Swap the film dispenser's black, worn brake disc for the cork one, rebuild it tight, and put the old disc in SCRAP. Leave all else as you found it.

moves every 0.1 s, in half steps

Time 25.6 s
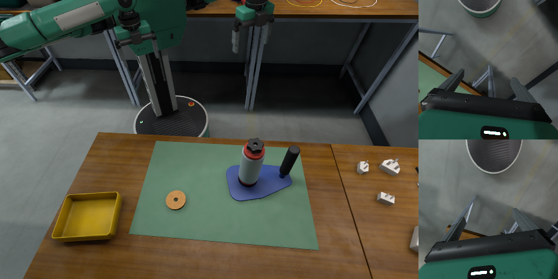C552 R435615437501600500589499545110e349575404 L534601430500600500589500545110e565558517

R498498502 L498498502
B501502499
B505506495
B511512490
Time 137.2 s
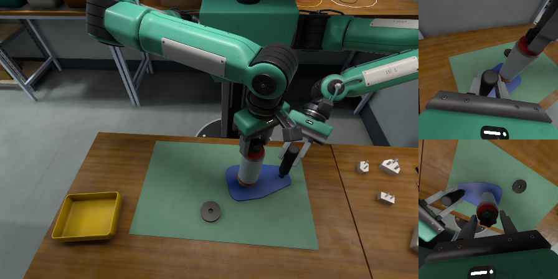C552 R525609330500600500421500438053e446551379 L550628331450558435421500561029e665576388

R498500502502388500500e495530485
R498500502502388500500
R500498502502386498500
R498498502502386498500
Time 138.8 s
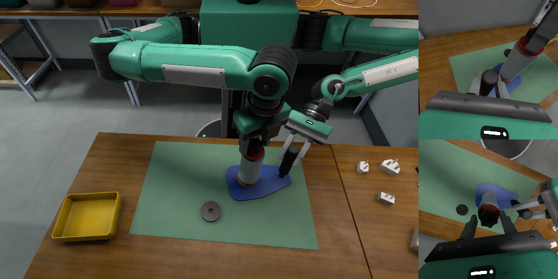C552 R525610330500600500590500543053e443570372 L550628331450558435421500561029e665576388

hold
R498498502500500498471
hold
hold
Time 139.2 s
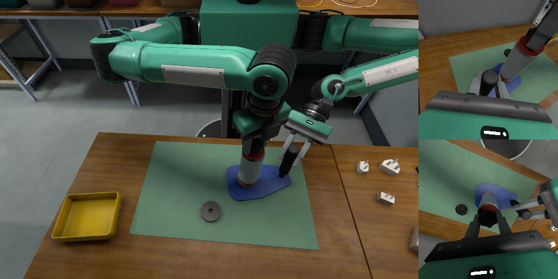C552 R525610330501600500590499543037e443570372 L550628331450558435421500561029e665576388

hold
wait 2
R498498502498528500500
R498498502498558502500
R498498502498584502500
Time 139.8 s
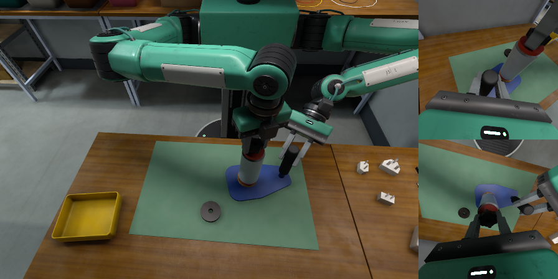C552 R525610330501600500597499524036e443570372 L550628331450558435421500561029e665576388

R497498503498602502500
R497498503498612502500e504476507
R497498503498614502500
R497498503498614502500
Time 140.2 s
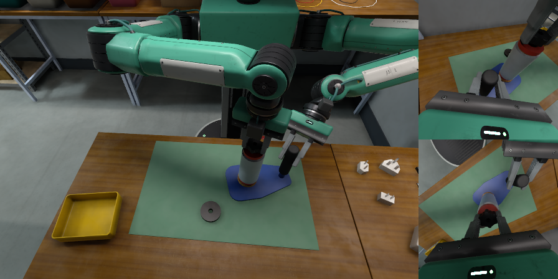C552 R525610330501600500586499448036e443565374 L550628331450558435421500561029e665576388

R497498503500612502500
R497498503500612502500
R497498503500614502500e510472508
R497498503501614504500
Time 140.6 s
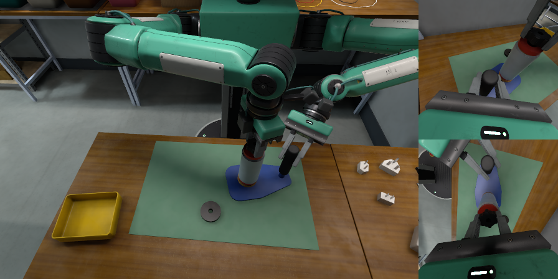C552 R525610330501600500519499402036e443561376 L550628331450558435421500561029e665576388

R497498503501614504500
R497498503500612502500
R497498503500612502500e513472512
R497498503500614502500
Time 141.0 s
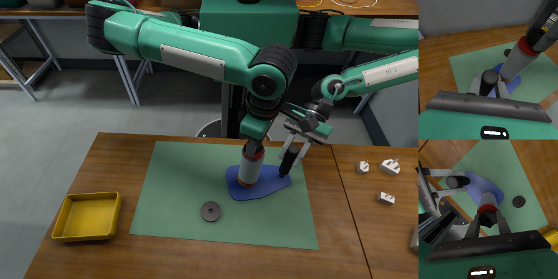C552 R525610330501600500440500420036e445555378 L550628331450558435421500561029e665576388

R497498503500612502500
R497498503500612502500
R497498503500612502500
R497498503501614504500e519468514
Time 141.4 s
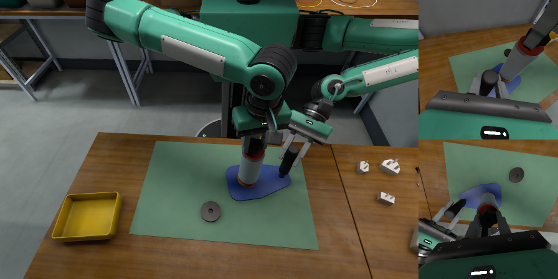C552 R525610330501600500401501490036e446549381 L550628331450558435421500561029e665576388

R497498503501614504500
R497498503501614504500
R497498503501610504500
R497498503501594504500e526472515
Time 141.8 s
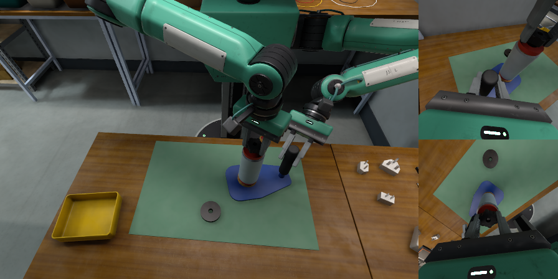C552 R526610330501600499426501567036e450542385 L550628331450558435421500561029e665576388

R497498503501574504500
R497498503502552502500
R497498503502534502500
L498498502
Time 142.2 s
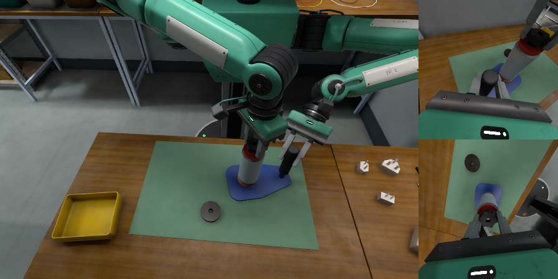C552 R526610330501600500457501590039e453538387 L550628331450558435421500561029e665576388

R497498503500508502500
hold
hold
R497498503502514500500
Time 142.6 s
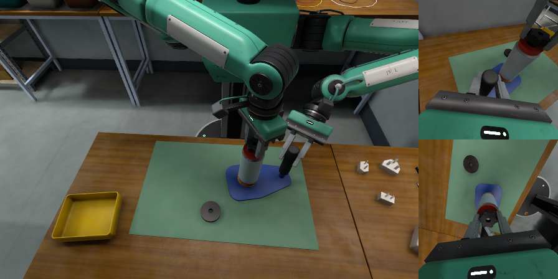C552 R526610330500600499459501591039e453537387 L550628331450558435421500561029e665576388

R497498503502524500500
R497498503502528500500
R497498503502524500500
R497498503500516502500
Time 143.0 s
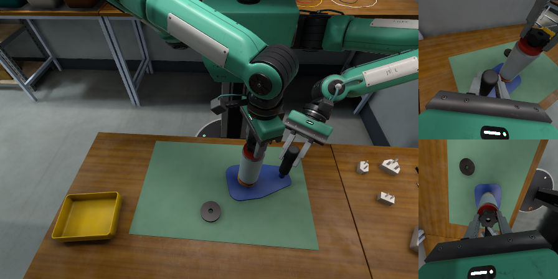C552 R526610330501600500472501596039e454536388 L550628331450558435421500561029e665576388

hold
hold
R496498501500520500500
R496498501500532500500
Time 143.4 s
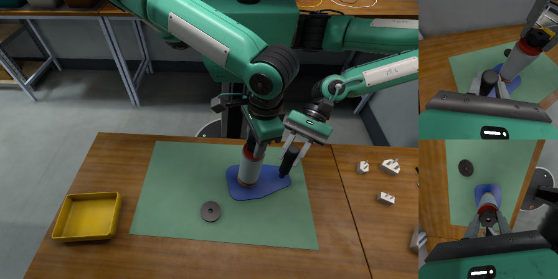C552 R526610330500600500477500597039e454536388 L550628331450558435421500561029e665576388

R496498501500534500500
R497498503500528500500
R498498502500518500500
hold
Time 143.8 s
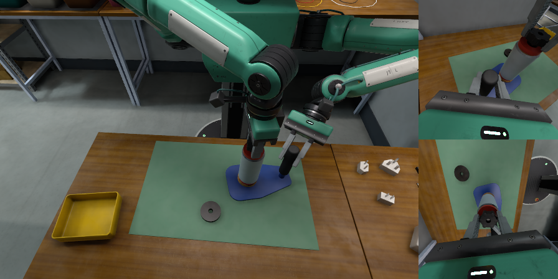C552 R525610330500600500493500600040e455535389 L550628331450558435421500561029e665576388

hold
R498498502500506500518 L498498502500500500533
hold
hold
